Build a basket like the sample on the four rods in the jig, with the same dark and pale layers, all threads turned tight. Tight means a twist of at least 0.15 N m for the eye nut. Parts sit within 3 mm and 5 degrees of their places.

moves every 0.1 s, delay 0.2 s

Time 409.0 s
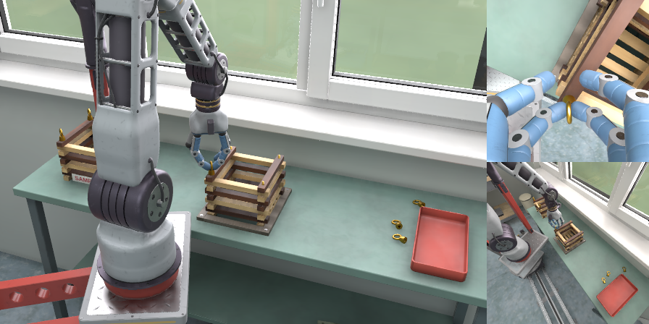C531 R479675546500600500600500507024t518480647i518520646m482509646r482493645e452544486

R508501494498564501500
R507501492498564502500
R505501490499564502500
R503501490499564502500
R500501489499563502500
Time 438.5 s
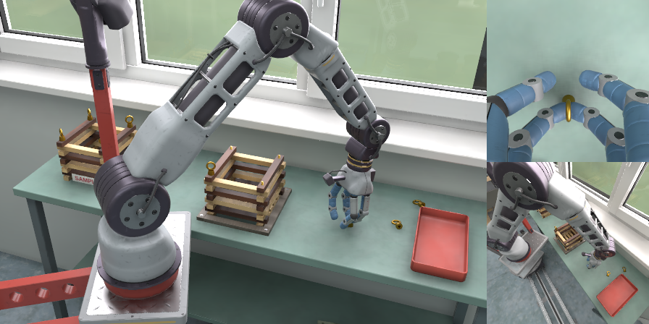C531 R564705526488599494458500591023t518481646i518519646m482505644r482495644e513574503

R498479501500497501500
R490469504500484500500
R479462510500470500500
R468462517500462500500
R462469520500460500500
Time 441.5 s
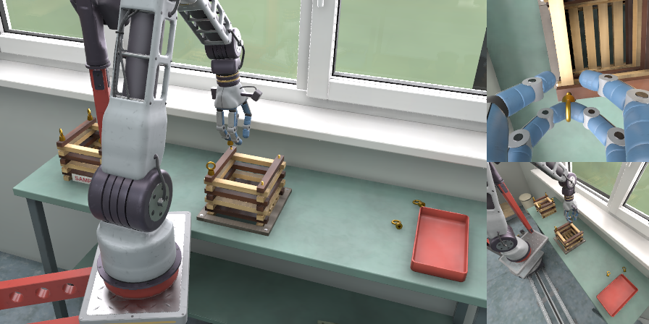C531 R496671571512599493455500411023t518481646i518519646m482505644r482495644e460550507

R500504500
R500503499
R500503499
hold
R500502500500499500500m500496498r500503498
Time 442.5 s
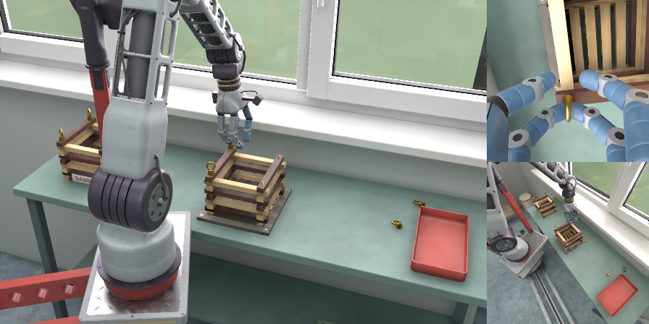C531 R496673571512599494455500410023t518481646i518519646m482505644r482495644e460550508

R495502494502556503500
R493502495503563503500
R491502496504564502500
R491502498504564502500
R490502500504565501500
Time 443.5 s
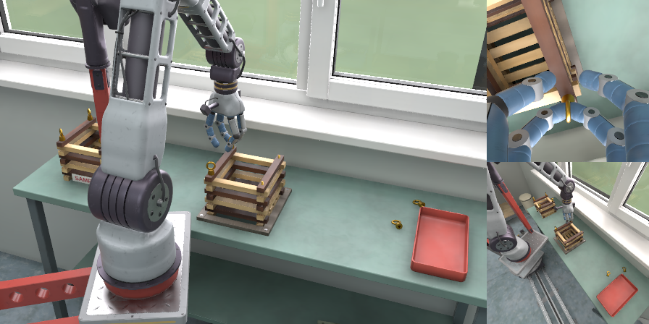C531 R489674569500600499428501569023t518481646i518520646m482505644r482495644e460549505

R498501510500564500500m500491496r500509497
R501501510500564500500m500489495r500512496
R503501510500564501500m500487493r500513495
R505502509500564501500m500485492r500514494
R507502508500564501500
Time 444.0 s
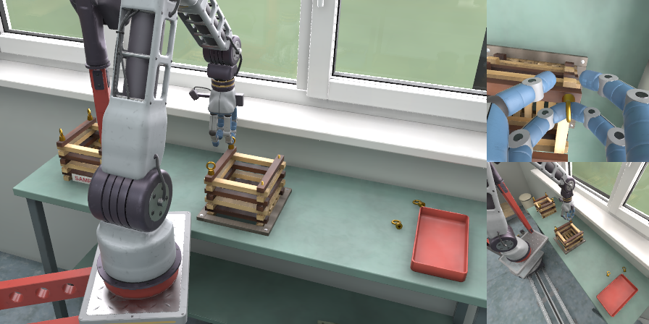C531 R487674574501600500531500595023t518481646i518520646m482506644r482496644e460550507

R508502506500564500500
R509502504500564500500
R510502502499564500500
R510502500499564500500
R510503497498564501500m500494497r500503497
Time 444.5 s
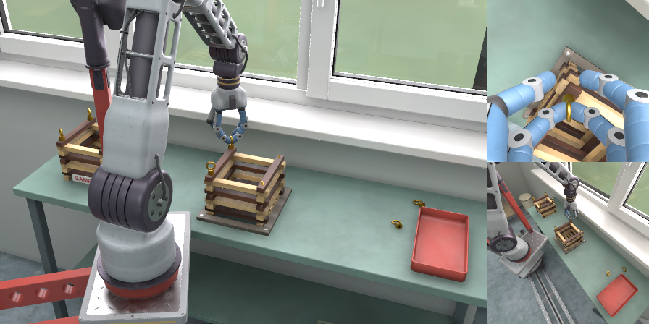C531 R491674577500600500599500514023t518481646i518520646m482506644r482496645e462552510

R510503495497564502500m500492496r500504496
R509503493497564503500m500489494
R506502492497564503500m500487493r500507495
R504501491498564503500m500485492r500509495
R502501490499564503500r500512494
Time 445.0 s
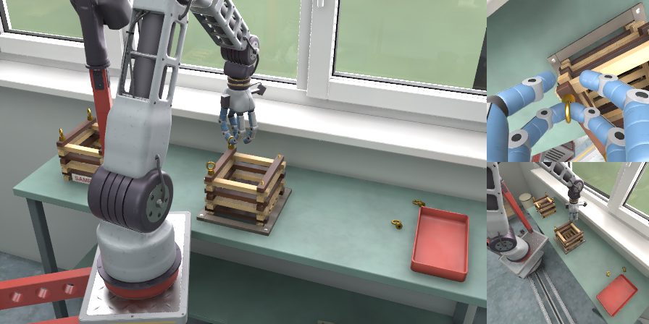C531 R496675575495600498557501418023t518481646i518520646m482505644r482494643e465553512

R500501489500564503500
R499501492500550503500
R500501496500527502500
Rm500496499r500505500
Rm500493498r500508499
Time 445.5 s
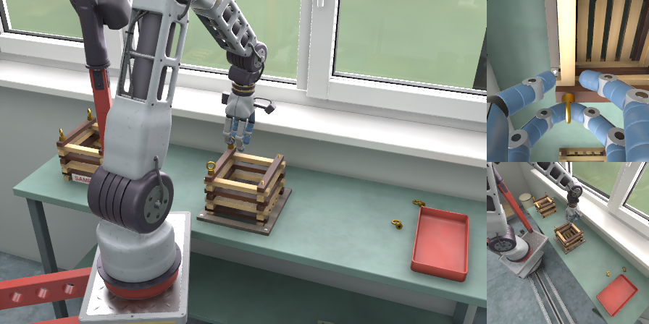C531 R496675571490599504462500407023t518481646i518520646m482505644r482495643e466551507

Rm500491497r500509499
R500501500t500501500i500499500m500505502r500493502
Rt500504500i500496500m500506502r500492502
R500501500500495500500
R501499504500474498500t500501500i500499500m500502501r500499501
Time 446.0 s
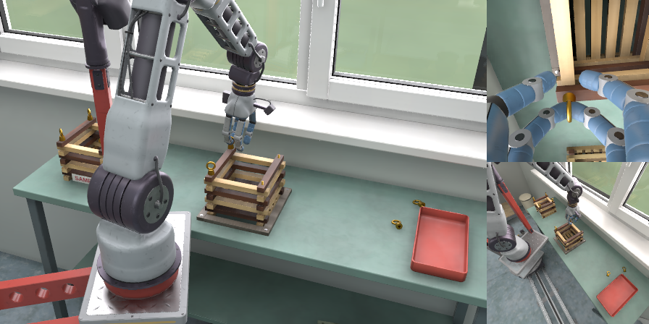C531 R496675571490599504459500409022t518481646i518519646m482506645r482495645e466551507

R501496508500452497500t500501500i500498500m500510501r500494500
R499493511500439496500m500507500r500495500
R497491510501437496500m500505500
R495491509502436496500
R494491508502436497500
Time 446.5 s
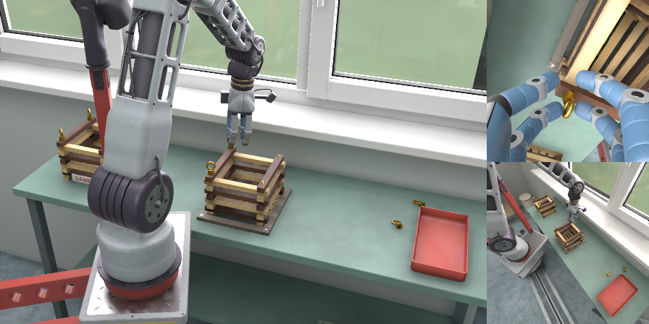C531 R496673574493600499524500403015t518485646i518516646m482515646r482486646e466552509

R492494507503437498500m500499500
R491497505503437498500r500501500
R490499502503437499500
R490499500502436499500
R490500498501436500500
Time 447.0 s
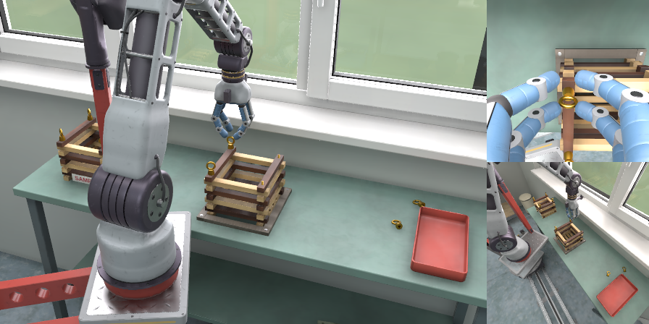C531 R493670577500600499598500479014t518485646i518515646m482515646r482485646e462551509

R491500496500436500500
R492500494500437500500
R494500492501437500500
R495500491500437500500
R497500491500436500500
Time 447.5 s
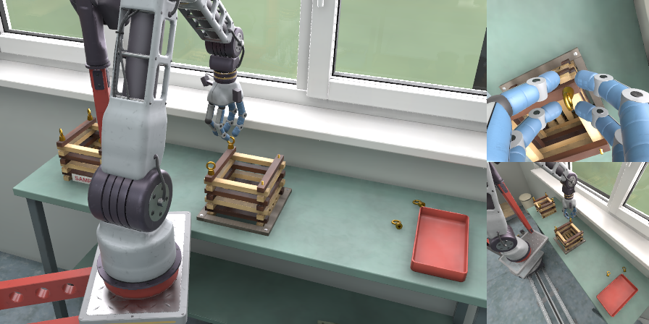C531 R488670576500600500562500578014t518485646i518515646m482515646r482485646e460550507

R499500490500436500500
R502500490500437500500
R504500491500437500500
R506500492499436500500
R508500494498436501500
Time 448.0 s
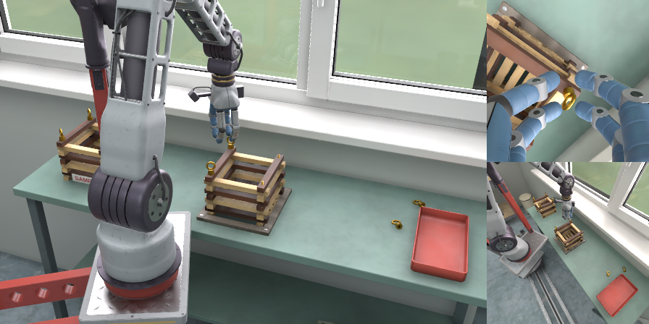C531 R488670571500600500458500591014t518485646i518515646m482515646r482485646e459548503

R509499496497436502500
R509500498496436501500
R509500500496436500500
R509503502495437499500
R508506504495437498500
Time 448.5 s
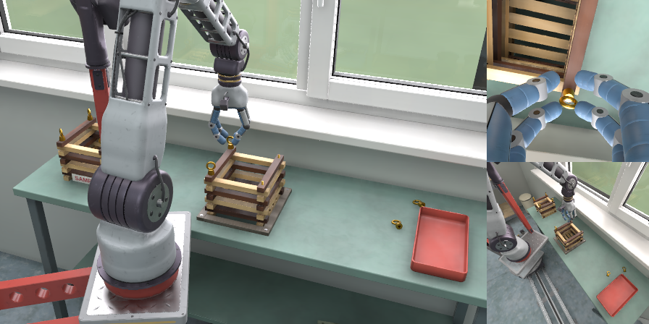C531 R492670568500600495400500501014t518485646i518515646m482515646r482485646e460549504

R507510506496436496500
R505511506498440496500
R503508504499461498500
hold
R500501500
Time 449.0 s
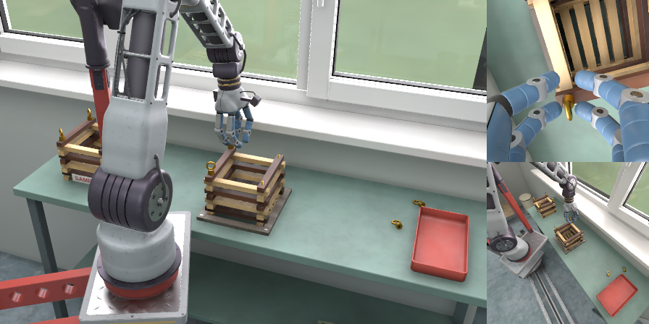C531 R496673570512599494450500413014t518485646i518515646m482515646r482485646e460550508

hold
hold
Rt500496501i500505501m500488497r500512497
hold
Rt500496500i500504500m500489497
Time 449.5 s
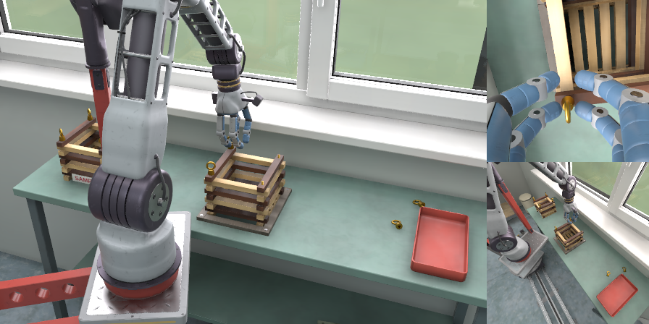C531 R496674571512599494455500411014t518485646i518515646m482515646r482485646e460551508

Rm500494498r500507497
Rm500489496r500513495
Rm500485494r500516492
Rm500485493
Rm500483491r500517491
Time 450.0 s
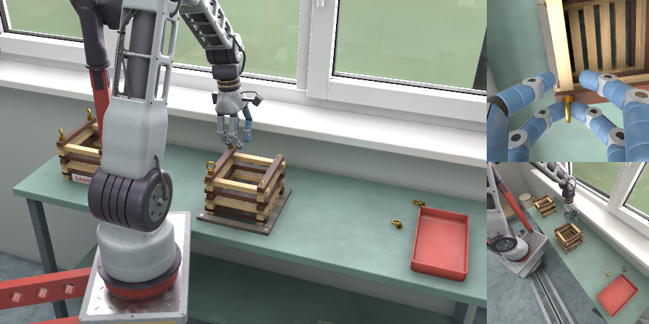C531 R496674571512599494455500411023t518480647i518519646m482508645r482492646e460550508

hold
hold
R498501497501524501500
R496501495502549502500
R494501494503563503500
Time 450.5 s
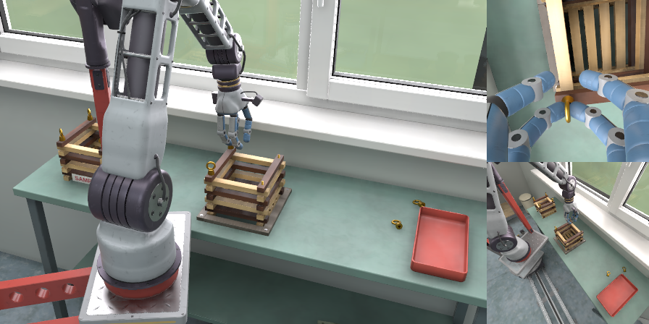C531 R496674571512599494453500411023t518480647i518519646m482508645r482492646e460550508

R493501495504564503500
R492501497504564502500
R491501499504563501500
R491501502504563500500
R492501504504564499500
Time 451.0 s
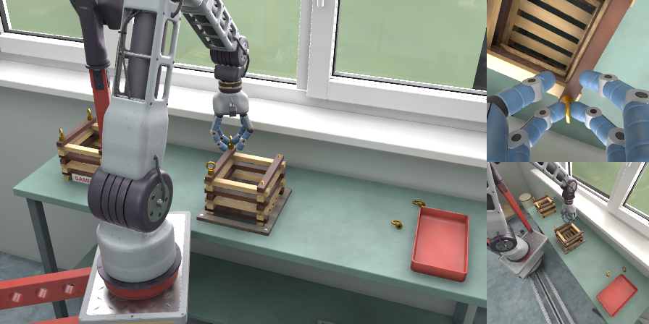C531 R492674568500600494400500499023t518480647i518519646m482508645r482492646e461550507

R492501506503564498500
R494501508501564499500
R496500509500564500500
R498500510500564500500
R500501510500563500500
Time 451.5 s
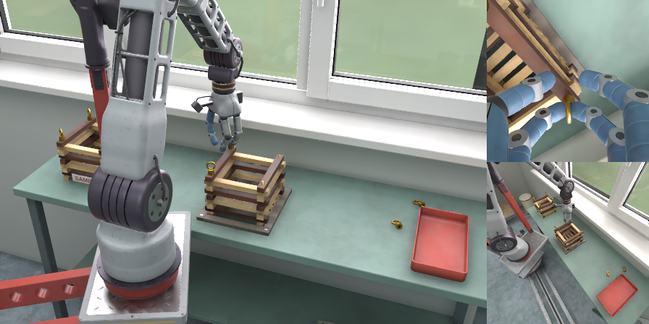C531 R487674571500600499455500589023t518480647i518519646m482508646r482492645e460549505

R502501510500563500500
R505501509500564500500
R506501508500564500500
R508501506500564500500
R509501504500564501500
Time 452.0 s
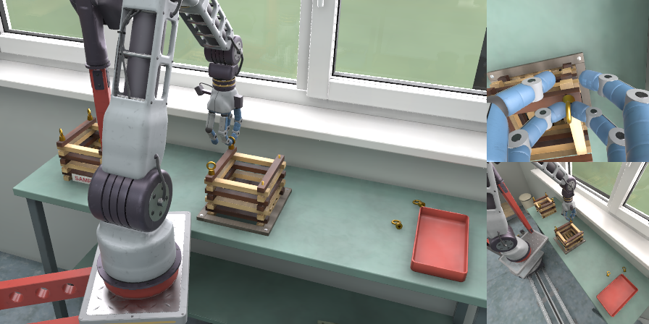C531 R488674576500600500560500580023t518480647i518519646m482508646r482492645e460551509

R510501502499564501500
R510501500499563500500
R510501498498563500500
R510501497497564501500m500491496r500505498
R509501495497564503500m500487493r500507497
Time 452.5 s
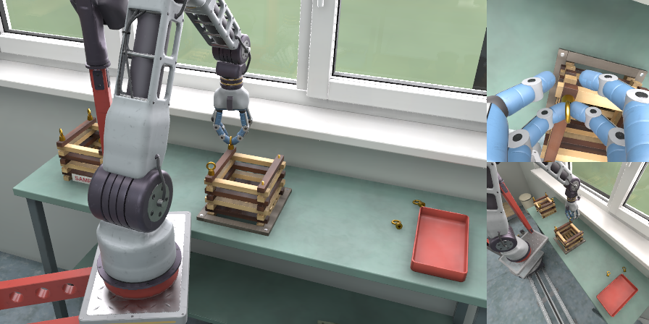C531 R493675577500600499598500482023t518480647i518519646m482508645r482495644e463552511

R507501493497564503500m500483491r500510495
R505501491498564503500r500512494
R504501490498564503500m500484491r500514493
R501501490500564504500r500515492
R500501491500559504500
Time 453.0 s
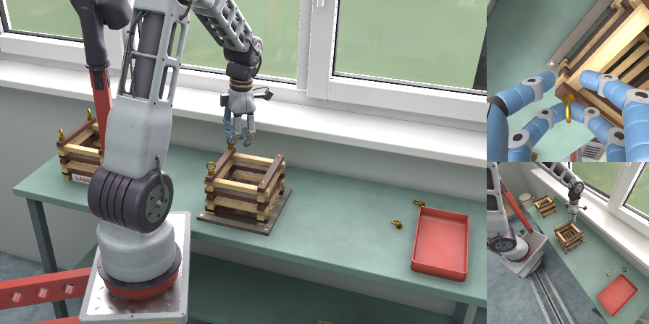C531 R496675574493600498526500404023t518480647i518519646m482505644r482495644e466553511

R499501494500539502500
hold
Rm500495498r500504498
Rm500492497r500506497
Rm500490496r500507496
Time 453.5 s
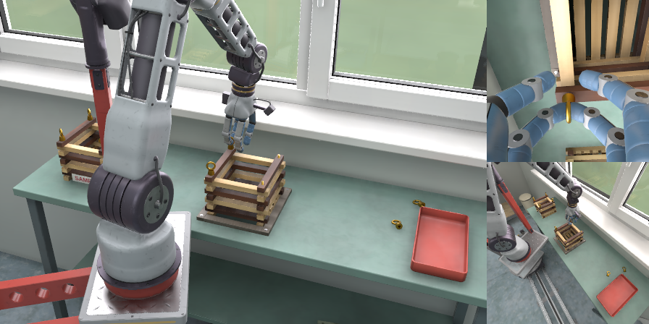C531 R496675571491599504460500408023t518480646i518519646m482505644r482495644e466551507

Rt500503500i500497500m500506502r500494502
Rt500502500i500498500m500504502r500496502
R501499503500487499500t500506498i500492497m500498499r500502499
R501497506500464498500t500503500i500497500m500510502r500491502
R500495509500445497500m500511502
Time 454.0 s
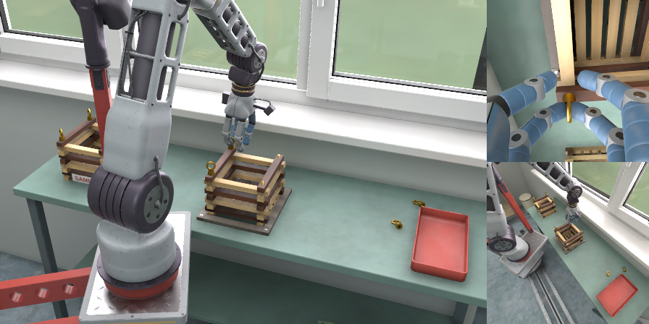C531 R496675571491599504461500408019t518482646i518518646m482507645r482492645e466551507

R499492511500437496500m500511502
R496491510501436496500m500504501r500496501
R494491509502436497500m500499500r500499500
R493493507503437497500r500501500
R492495505503437498500
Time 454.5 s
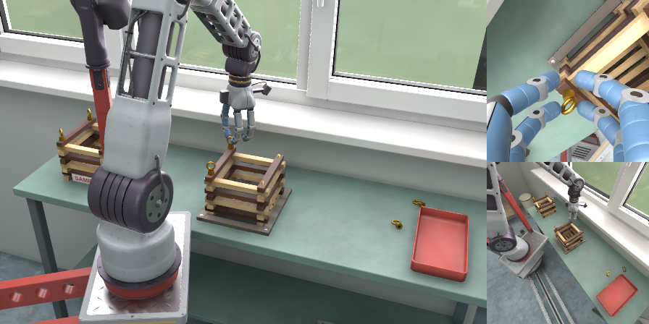C531 R496672575496600497555500416014t518485646i518515646m482518647r482484647e465552510

R490498503503437499500
R490499501502437499500m500499500
R490500499502436500500
R491500497501436500500
R492500495500437500500
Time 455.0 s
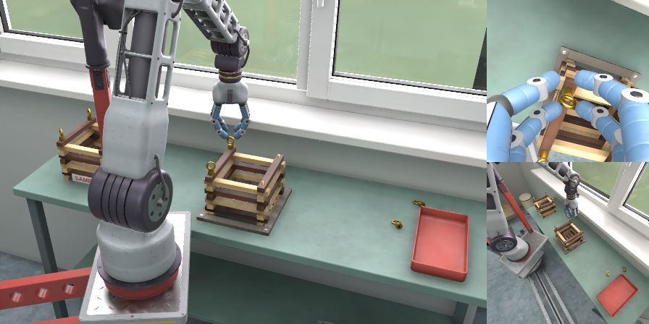C531 R491670577500600499599500512014t518485646i518515646m482515647r482485647e461551509

R492500494500437500500
R494500492500436500500
R496500491500436500500
R499499490501437500500
R501500490500437500500
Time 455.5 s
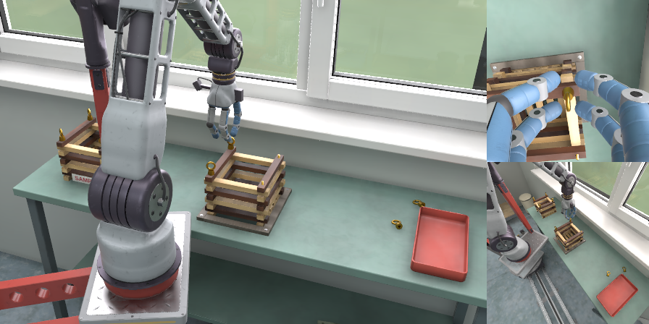C531 R488670574500600500533500594014t518485646i518515646m482515647r482485647e459550506

R503500490500436500500
R504500492500436500500
R506500493499436501500
R508500494497436501500
R510500497496436501500
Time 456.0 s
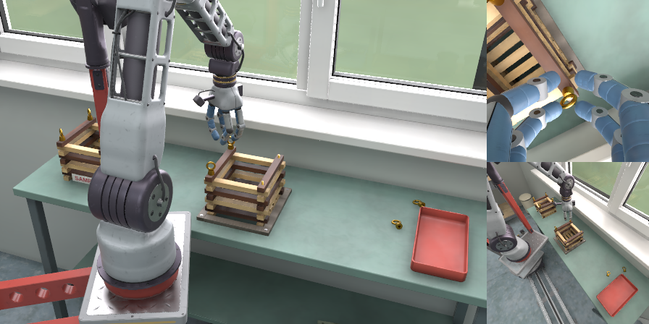C531 R488670570500600500430500572014t518485646i518515646m482515647r482485647e459548502

R509499499495437501500
R509501501495437500500
R508504503496436498500
R508509505497436497500
R506512506497437496500
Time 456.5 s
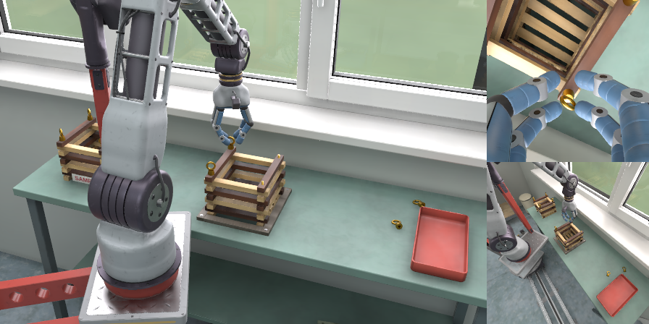C531 R493670568502600492405500469014t518485646i518515646m482515647r482485647e461549505

R504511505497450497500
R502505503499473498500
hold
hold
hold
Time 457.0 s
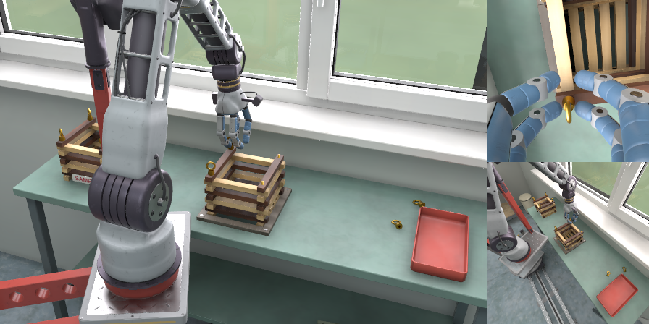C531 R496674571512599494456500410014t518485646i518515646m482515647r482485647e460551508

Rt500495500i500505500m500491499r500508499
Rm500487496r500512496
Ri500504500
hold
Rm500490495r500509496
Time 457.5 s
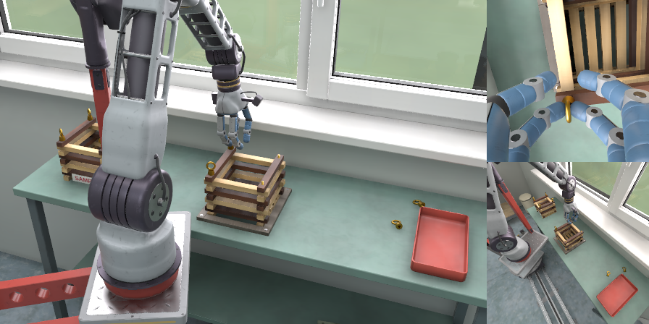C531 R496674571513599494455500410022t518481647i518519646m482508646r482492645e460550508

Rm500486492r500514493
Rm500483491r500516491
hold
hold
R498500497501525502500
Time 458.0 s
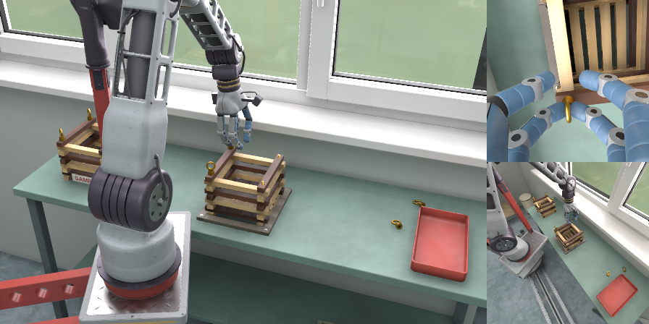C531 R496674571513599494455500411023t518480647i518519646m482508646r482492645e460550508

R496501494502550503500
R494501494503563503500
R492501495503563503500
R491501498504563502500
R491501499504563501500
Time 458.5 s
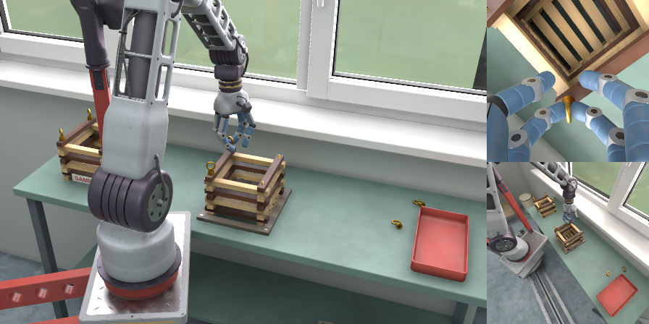C531 R494674569505600492410501456023t518480647i518519646m482508646r482492645e461551508

R491501502505564500500
R491501504504564499500
R492500506503564498500
R494500508501563499500
R496500509501563500500
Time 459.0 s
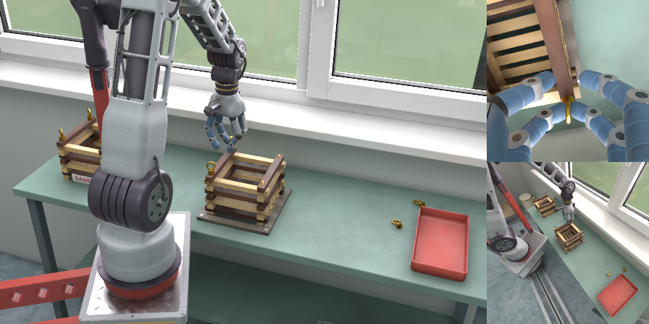C531 R489675569499600499421500561023t518480647i518519646m482508645r482495643e461550506

R498500510500564500500
R500500510500564500500
R502500510500564500500
R504500509500564500500
R506500508499563500500
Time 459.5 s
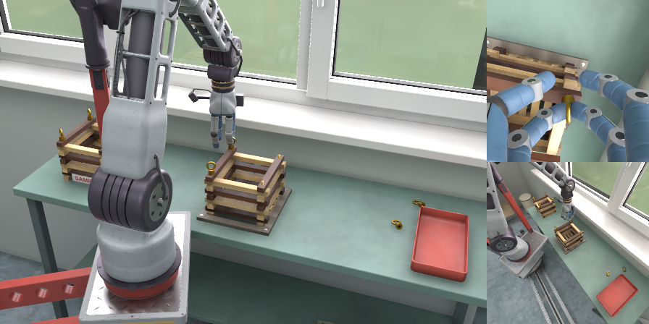C531 R487675574500600500520500598023t518480647i518519646m482508645r482495643e460550507

R507500506500563500500
R509500504500564500500
R509500502500564500500
R510501501499564501500
R510501499498564501500
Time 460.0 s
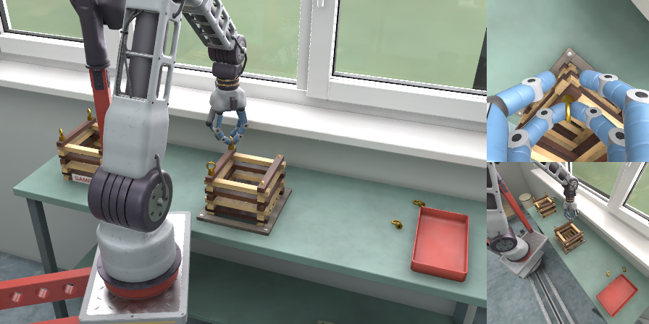C531 R491675577500600500597500525023t518480647i518519646m482508645r482495643e462552510

R510501497497564501500
R509501495497563502500
R507501493497563503500
R505501491498564504500
R504501491498564503500
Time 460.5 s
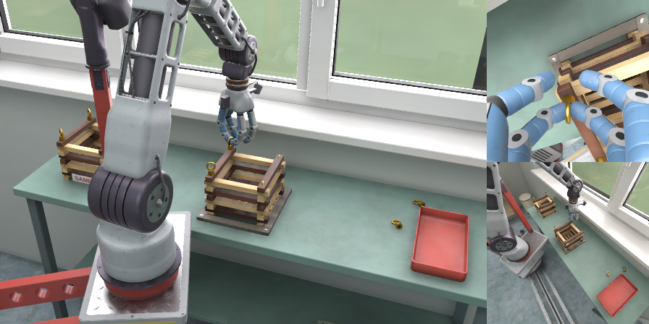C531 R496675576497600498566500425023t518480647i518519646m482508645r482495643e465553512

R501501490499564503500
R499500491500559503500
R499500494501539502500
R499500498501516501500
hold
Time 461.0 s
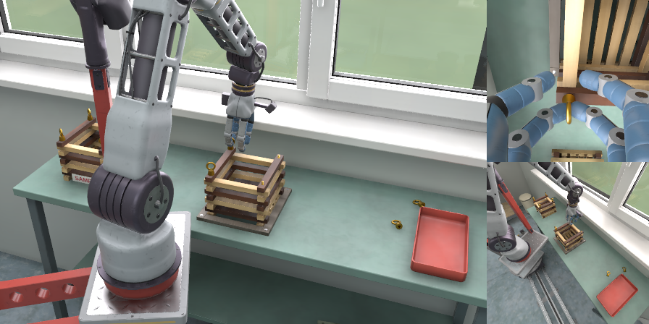C531 R496675571491600503466500406023t518480647i518519646m482509646r482495643e466551508

hold
Rt500503500i500497500m500502501r500493503
R500499502500496500500t500502499i500498499m500499500r500496502
R500497505500475499500t500507498i500490497m500492497r500503500
R501496509500453497500t500511496i500484494m500484493r500513495
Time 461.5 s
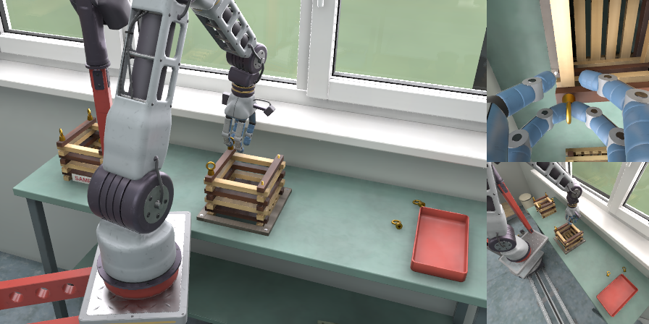C531 R496675571491599504460500408021t518482646i518518646m482509646r482494644e466551507

R500493511500439496500t500510496i500485494m500487493r500510494
R498491511501437496500t500498502i500504502m500510501r500489502
R495489509501437497500i500509505m500512502r500486503
R493489508502437497500m500512502r500484504
R492493506503436498500i500504502m500506501r500493502
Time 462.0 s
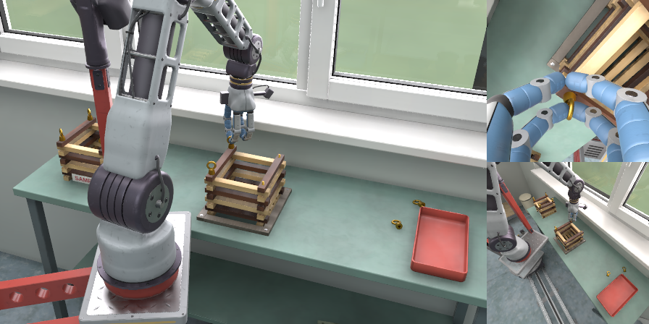C531 R496673575495600498545500411003t518489644i518508643m482510646r482492645e465552510

R491497505503436499500m500499500r500501500
R490499502502437499500
R490499500502437499500
R490500498502436500500
R491501496501436500500
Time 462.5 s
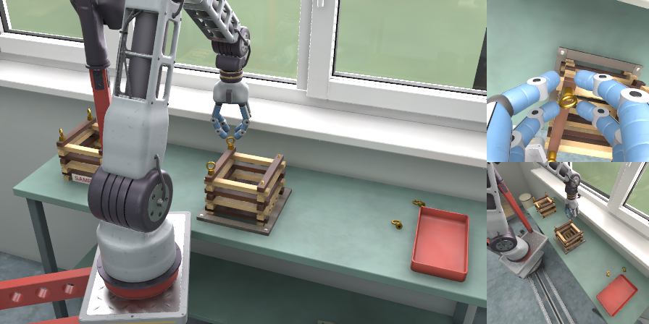C531 R492670577500600499600500500013t518485647i518515647m482516647r482483647e462551509

R492500494500437500500
R493500493500437500500
R495500491500436500500
R497500490500436500500
R500500490500437500500
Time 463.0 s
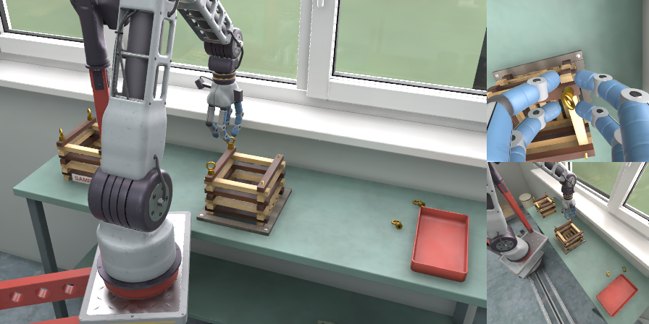C531 R488670575500600500544500590014t518485647i518515647m482515647r482484647e459550506

R502500491500437500500
R504500491500436500500
R506500492500436500500
R508500493498436501500
R509499496497436501500
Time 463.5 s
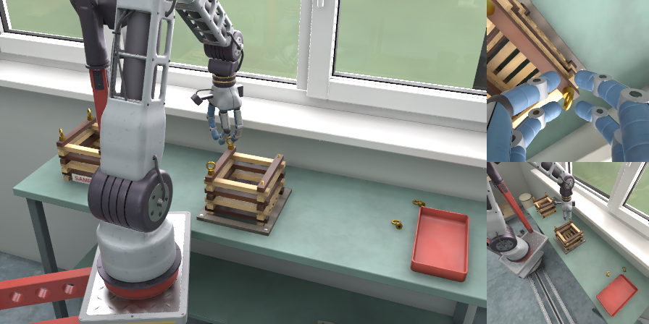C531 R488670570500600500439500579014t518485647i518515647m482515647r482484647e459548503

R509499498496436501500
R509500500495437500500
R509503502495437499500
R508507504496436498500
R507510506497436497500
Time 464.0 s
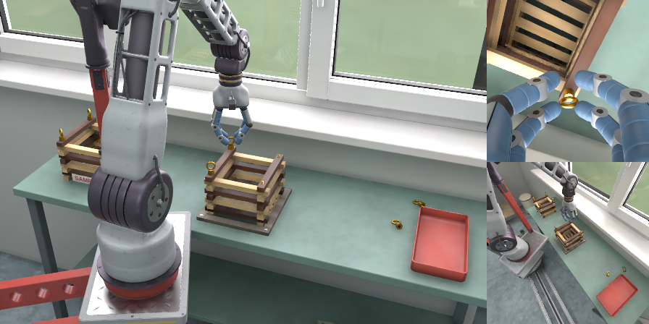C531 R493670568501600493402500480014t518485647i518515647m482515647r482484647e460549504

R505512506497441496500
R503508504498462497500
R501503502499484499500
R500500500
hold
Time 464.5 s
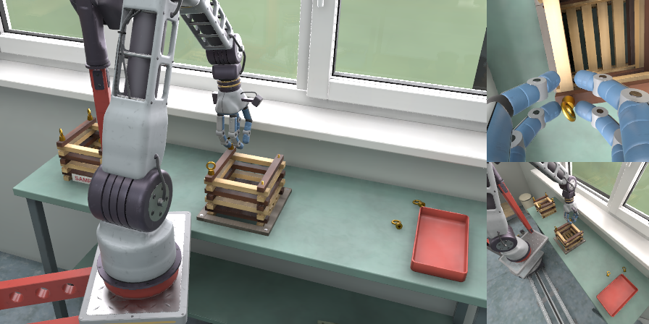C531 R496674571512599493454500411014t518485647i518515647m482515647r482484647e461551509

hold
Rt500495500i500505500m500487496r500513496
hold
hold
Rm500490496r500514494
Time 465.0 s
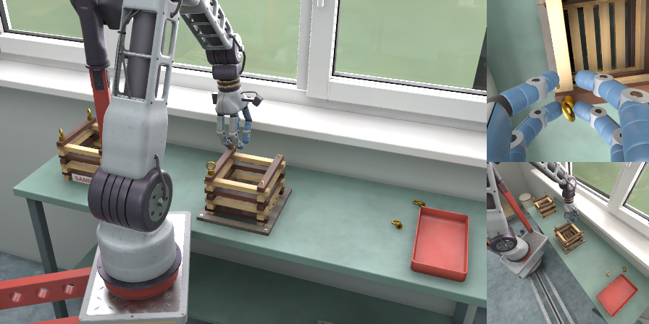C531 R496674571512599493455500411018t518483647i518517647m482510645r482488646e461551509

Rm500488495r500515493
Rm500487494r500516492
Rm500486494r500515492
Rm500485492r500516491
Rm500484491
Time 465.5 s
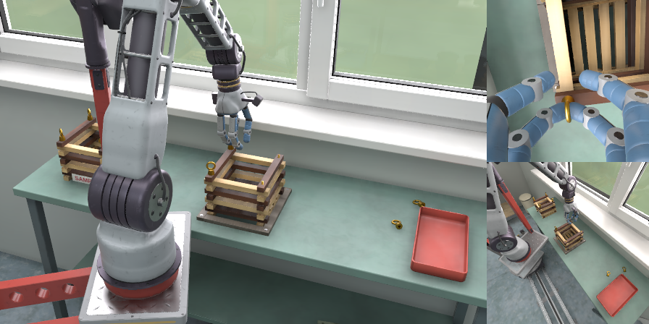C531 R496674571512599493455500411023t518480647i518520647m482505644r482494644e461551509

hold
hold
R498500497501525501500
R496501495503549502500
R494501494504562503500
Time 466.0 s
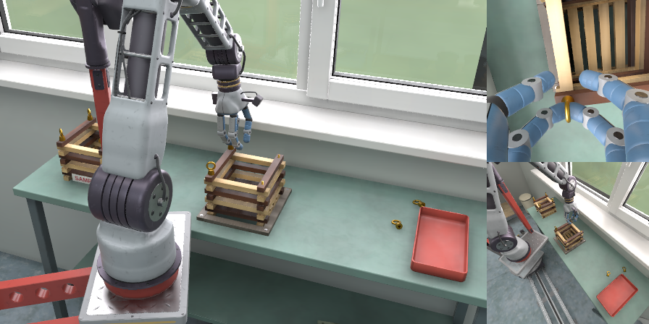C531 R496674571512599493453500411023t518480647i518520647m482505644r482494644e461551509

R493501496504563503500
R492501498504564502500
R491501499504564501500
R491501502504564500500
R491501504504564499500
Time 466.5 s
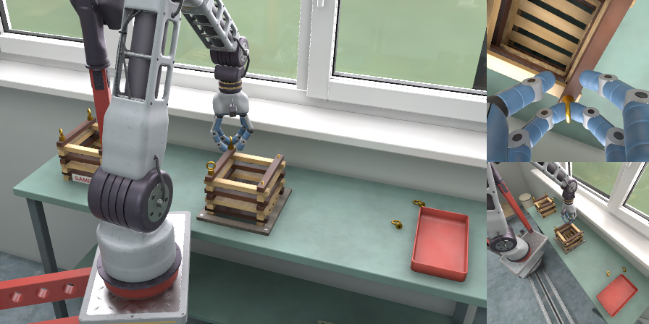C531 R492675568500600494400500499023t518480647i518520647m482505644r482495644e462550507

R492501506503564498500m500497498r500504499
R494500508502564498500m500495497r500506498
R496500509501564500500m500492495r500508497
R497501510500564500500m500490494r500510496
R500501510500563500500m500487492r500512494
